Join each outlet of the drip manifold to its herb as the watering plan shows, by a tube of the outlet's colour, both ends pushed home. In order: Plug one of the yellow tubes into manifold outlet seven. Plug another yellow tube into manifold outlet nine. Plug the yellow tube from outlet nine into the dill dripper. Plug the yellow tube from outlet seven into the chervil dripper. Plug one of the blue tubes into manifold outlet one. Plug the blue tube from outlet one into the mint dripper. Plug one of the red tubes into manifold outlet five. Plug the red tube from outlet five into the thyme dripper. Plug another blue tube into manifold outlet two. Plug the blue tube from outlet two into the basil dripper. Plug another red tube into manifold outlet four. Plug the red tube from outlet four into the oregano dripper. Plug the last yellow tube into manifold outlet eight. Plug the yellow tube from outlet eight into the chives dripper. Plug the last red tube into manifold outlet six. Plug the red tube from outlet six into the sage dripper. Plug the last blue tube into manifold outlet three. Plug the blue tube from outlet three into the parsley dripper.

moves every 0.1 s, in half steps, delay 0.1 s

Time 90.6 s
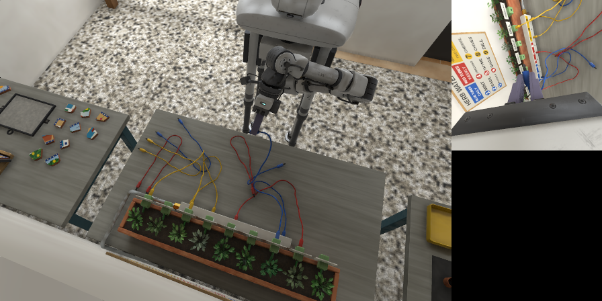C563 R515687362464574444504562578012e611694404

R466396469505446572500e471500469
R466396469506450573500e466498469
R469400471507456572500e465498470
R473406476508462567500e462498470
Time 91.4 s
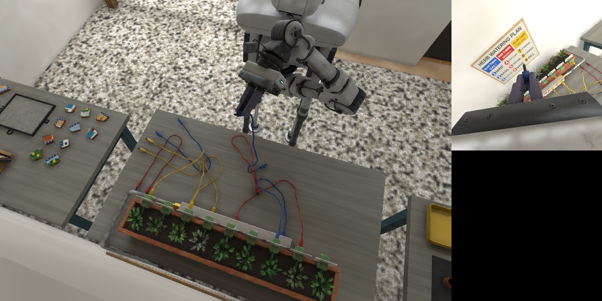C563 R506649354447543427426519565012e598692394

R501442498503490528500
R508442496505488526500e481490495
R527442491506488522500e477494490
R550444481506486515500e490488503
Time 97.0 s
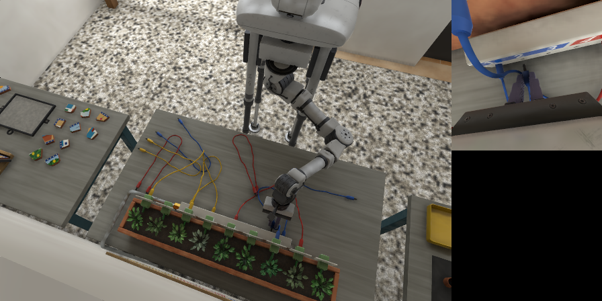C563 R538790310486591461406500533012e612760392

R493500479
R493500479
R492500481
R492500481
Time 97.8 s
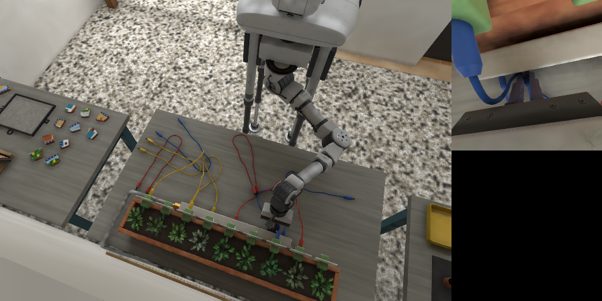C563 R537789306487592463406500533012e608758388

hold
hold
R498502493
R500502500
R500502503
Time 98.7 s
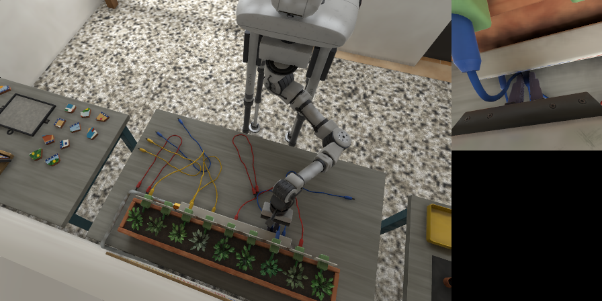C563 R537790306486590460405500532012e609759389

R500500503500500500514
hold
hold
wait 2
R502492507
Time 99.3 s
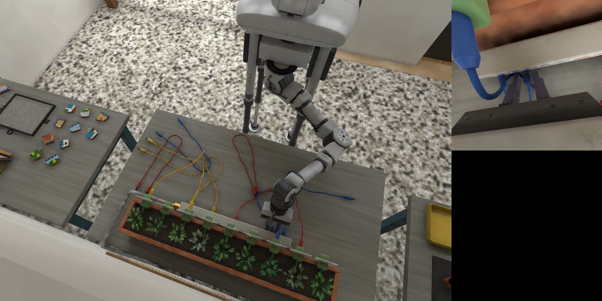C563 R537790306486590460405500533026e610759389

R508476519502498501500
R518454539504492501503
R532434560504486501500
R551422575506480502500e543474533
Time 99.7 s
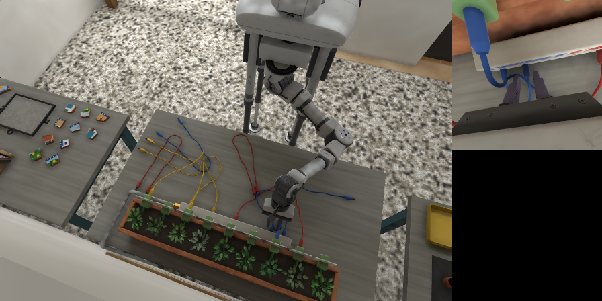C563 R541780315488591461404499527029e614755392

R567424583509472502500e545476540
R584434581512462501500e557452554
R598446579513450500500e567408570
R612462575513436500500
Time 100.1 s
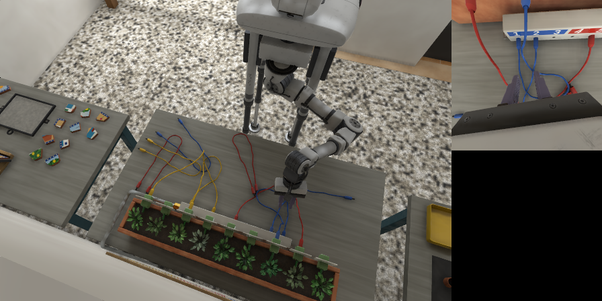C563 R555767330495593464400497505029e626744404

R620478568513426500500e554396590
R623494558510418497500e544390593
R623504550506416495500e528402585
R617518538501416493500e517438566
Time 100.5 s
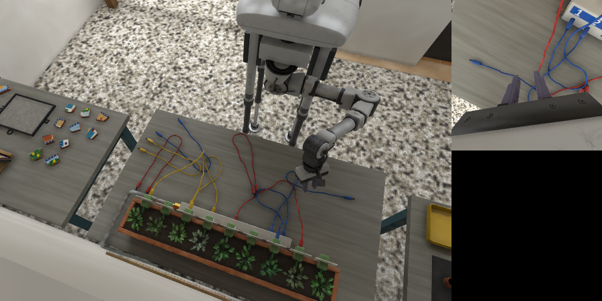C563 R581764344514595474413500451029e636724423

R617534525496416489500e510472543
R607552510494422488500e507498521
R593570491491432488500e501516496
R570572481491448488500
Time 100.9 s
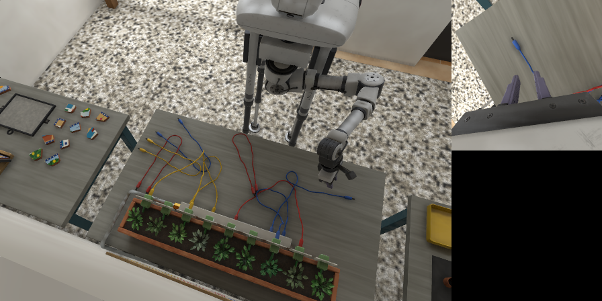C563 R604773348534593486456502410029e637722429

R543556480492468491500
R521532486495484494500
R506514492
R500504497500498500500
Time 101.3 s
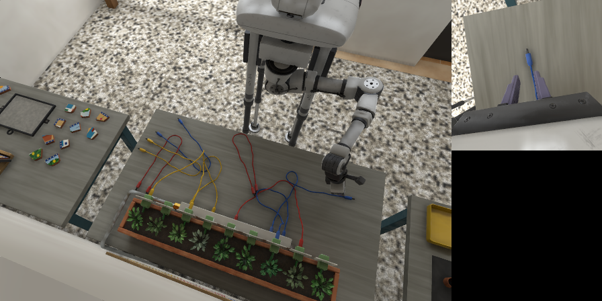C563 R613783344541591490477500403029e637725426

hold
hold
R509504495
R520512490
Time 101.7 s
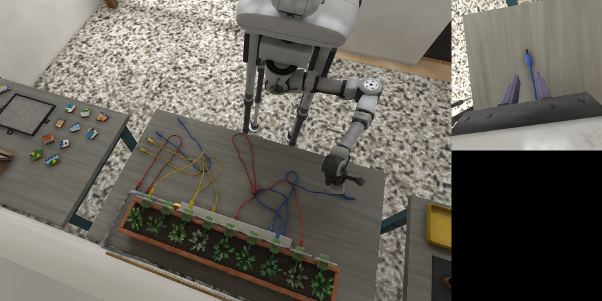C563 R613783344541591490478500403029e637726426

R532522485
R540530481
R532534485
R519536492
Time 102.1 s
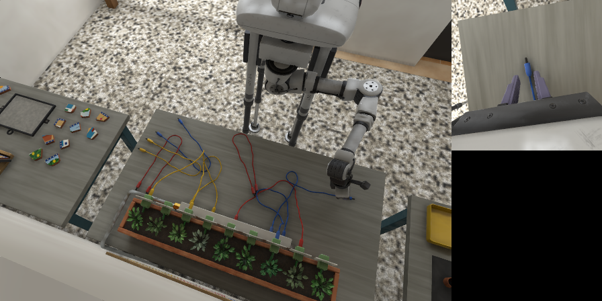C563 R620788341541591491478500403029e637729426

R508526496
R504516498
hold
R500502500
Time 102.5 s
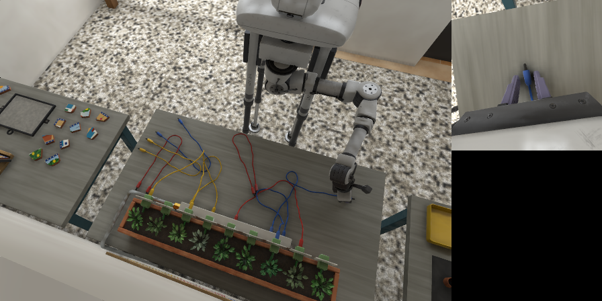C563 R622793340541591491478500403029e638731426

R500500500500498500471
hold
R500500500500500500500
hold
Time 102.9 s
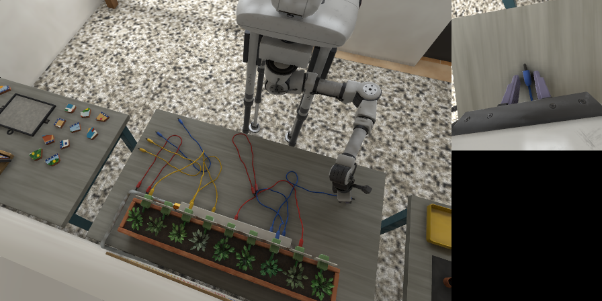C563 R622793340541591491478500402017e638731426

hold
hold
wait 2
R497482498500502500500
R494460495502506501500
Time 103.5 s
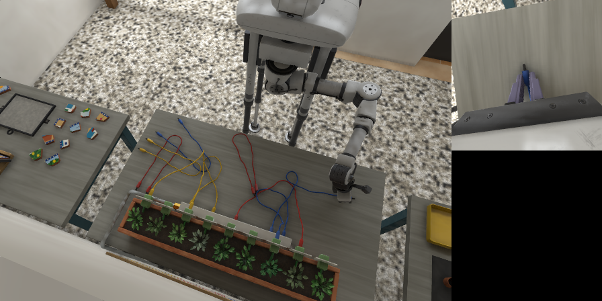C563 R622792340541591490478500403012e637730426

R492430491503510502500
R489406489503512502500
R485394486505516504500
R480396480505524506500
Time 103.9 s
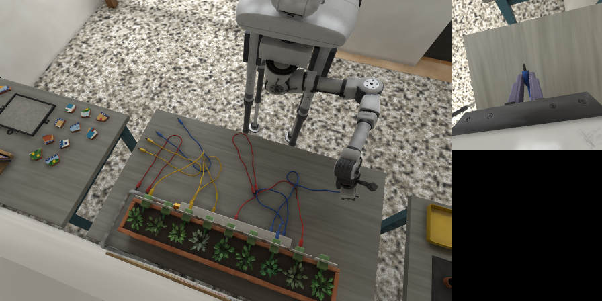C563 R619771337537592489466502406012e636721426

R466412466507542508500
R450434451509560512500
R443460440509570512500
R440482438504576511500e488522463
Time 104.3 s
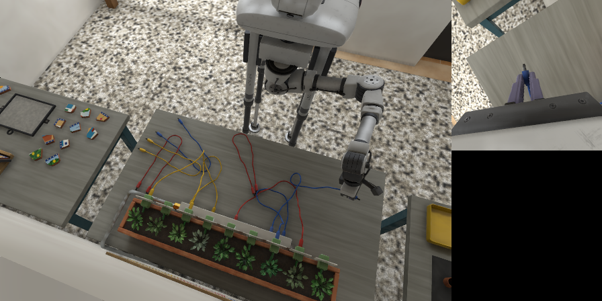C563 R608758326522595480428503431012e632716420

R440492438499578507500
R441496439496578505500
R440496438494578505500
R439500435490576503500
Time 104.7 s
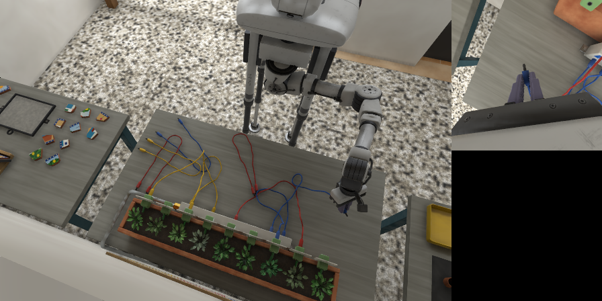C563 R595757312503595469402497482012e629722412

R441506429487572500500
R447516425486564499500
R457524428487550497500
R468528437488536499500
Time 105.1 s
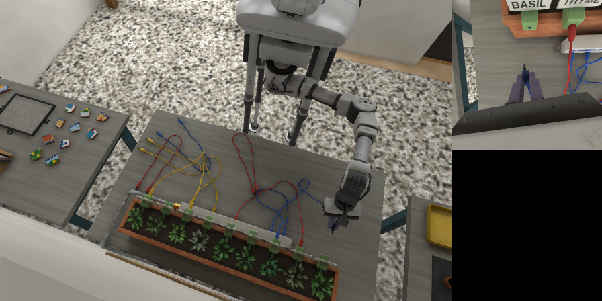C563 R585760298490592463403498522012e624728402

R479522456491522498500
R488514473496512499500
R495506486
hold
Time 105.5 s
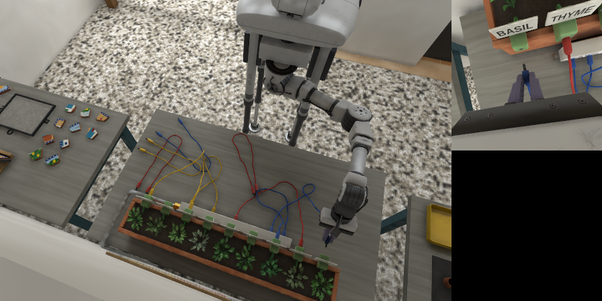C563 R582763291486591461406500533012e621731397

hold
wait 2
R498500493498500499500
R495500484
R490500474
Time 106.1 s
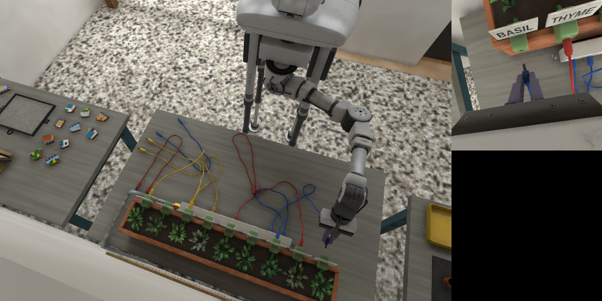C563 R582763290486591460406500533012e620731396

R486498469499502502500
R488498473
R490500477
R493500477
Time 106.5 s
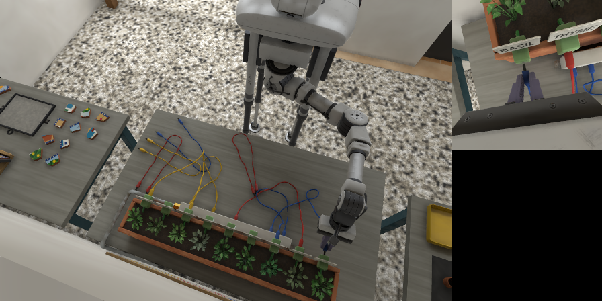C563 R579763285485590460406500534012e615731392

R492500478
R493500479
R494502482
R495502486
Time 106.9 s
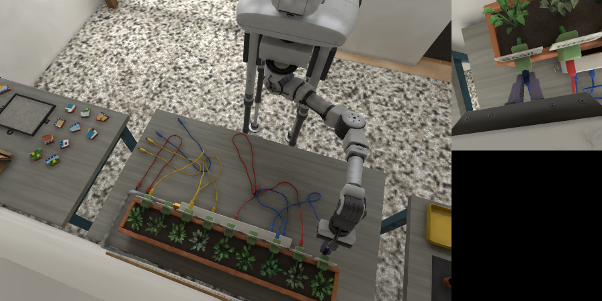C563 R578763282485591461406499534012e612730389

hold
hold
R498502496
R502502501
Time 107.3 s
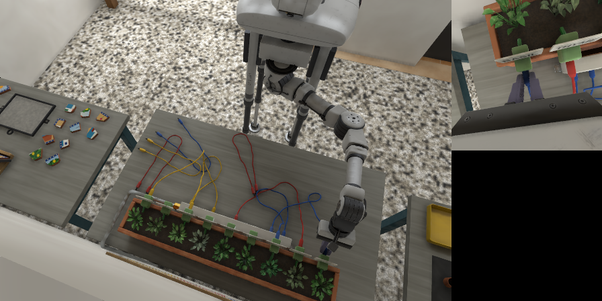C563 R578763282485591461406500534012e612730389

R500500503
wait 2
R499500502500500500514
R500500503500500500513
hold
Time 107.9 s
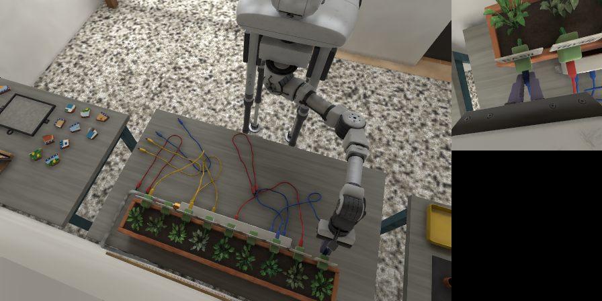C563 R578763282485590459406500534012e613730390

R500500503
hold
hold
R502492507
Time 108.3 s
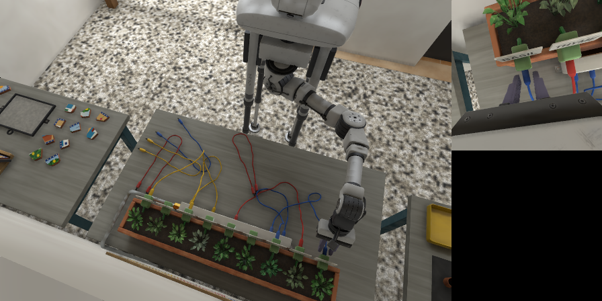C563 R578763282485590459406500534025e613730390

R508476519
R508454542500496500504
R502430565500494500500
R480424581503490500500
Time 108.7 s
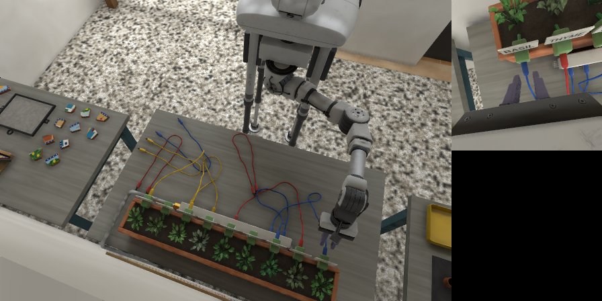C563 R579752293487590459405500531029e619726396

R451434589503486500500e525464537
R429460594502484501500
R420488600502480501500
R416512602503478500500
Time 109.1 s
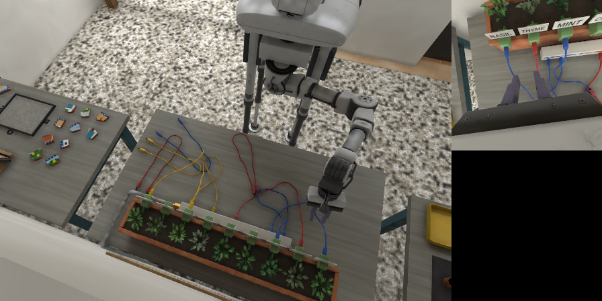C563 R564745314493591458402500517029e624719404

R414528600503478500500
R418540598502478501500
R419544597502478501500
R421550595502480501500
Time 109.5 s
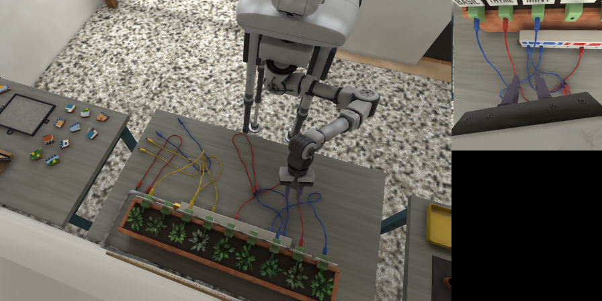C563 R549752332499591458400501503029e624715406

R423558592502482501500
R428566586500482503500
R433574580499484502500
R438580573500486500500
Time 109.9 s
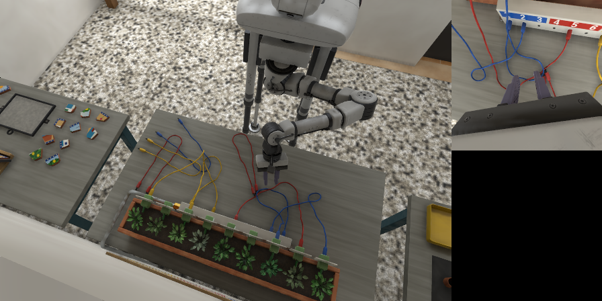C563 R534766351505591458401500489029e618714400

R444584568502488501500
R454574556502490501500
R469554539500494500500
R483530522
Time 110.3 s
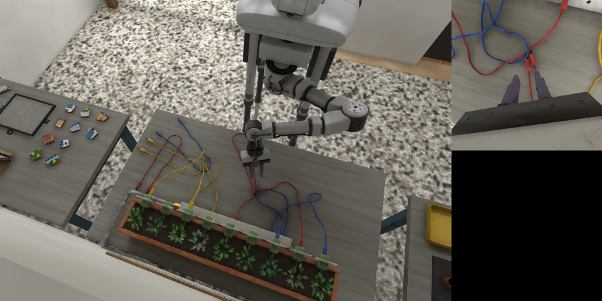C563 R524782363508591458402500482029e609717390

R494512508
hold
hold
R506510499500506500494
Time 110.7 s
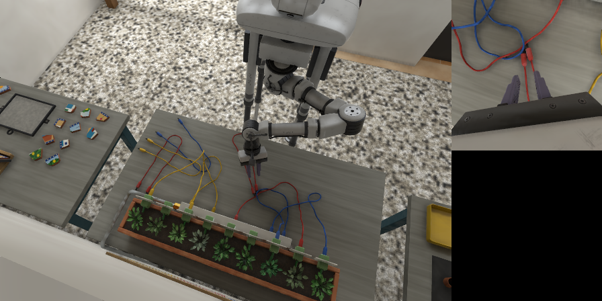C563 R523783364508591458402500482029e608717389

R511524499500514500490
R513536500500516500500
R511540499500512500491
R505534494500508500500
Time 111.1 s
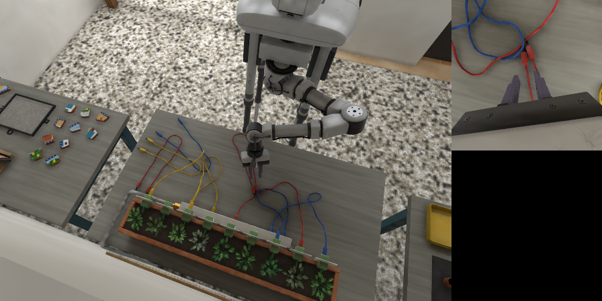C563 R526790364504591458400500491020e613721391

R501526488
R502514478
R501504470500498500503
R500500467
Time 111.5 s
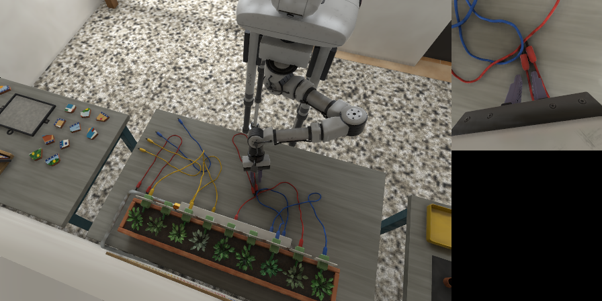C563 R526793360503591458400500492023e613723391

R500502467500500500500
R501500476
R501500483
hold
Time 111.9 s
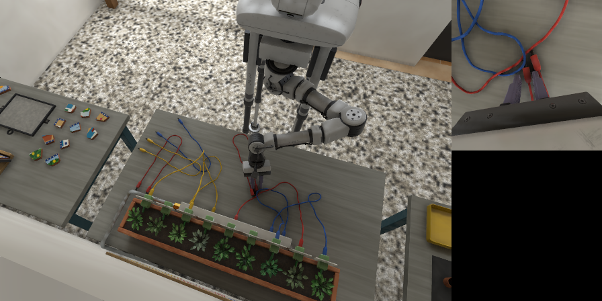C563 R526793354503591458400500492023e613724391

hold
hold
R500500500500500500476
hold
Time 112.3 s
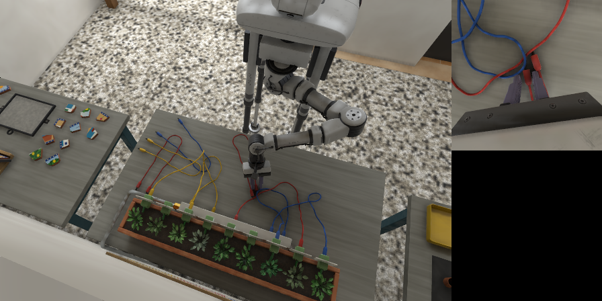C563 R526793354503591458400500493023e612724391

hold
hold
hold
hold
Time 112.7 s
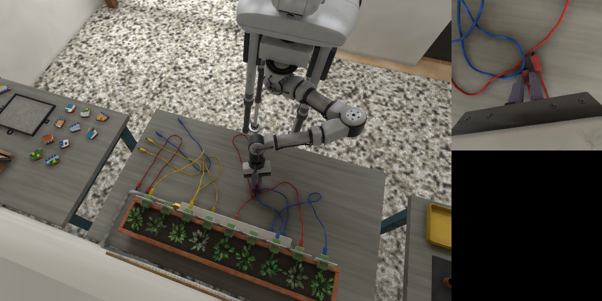C563 R526793354503591458400500492012e612724391

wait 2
R498498509
R498492519
R495472526
R493446528500502500500
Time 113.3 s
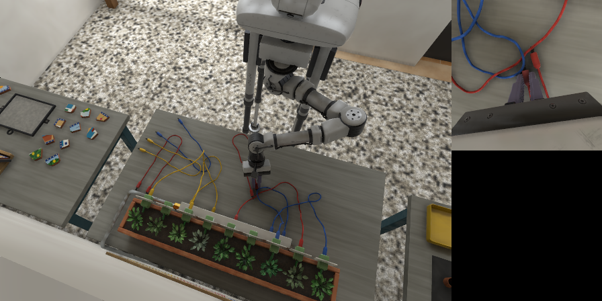C563 R526792356503591458400500492012e612722391

R496418512500506500500
R495402486503510500500
R492420448503522500500
R487454419501536498500
